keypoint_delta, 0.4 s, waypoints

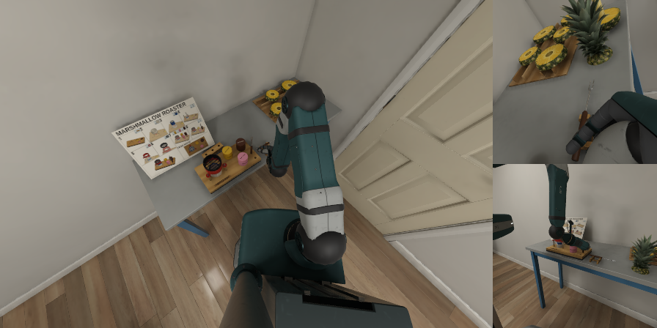R 78 761 525, -69 43 58, 72 37 59, 8, tips 15 30 125, 15 64 126, 6 43 72. Base. Camera 1722, 0 87 49, 100 0 0

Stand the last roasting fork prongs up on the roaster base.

R510483525507525492515545475t500501500i500500500m500500501 B500500500
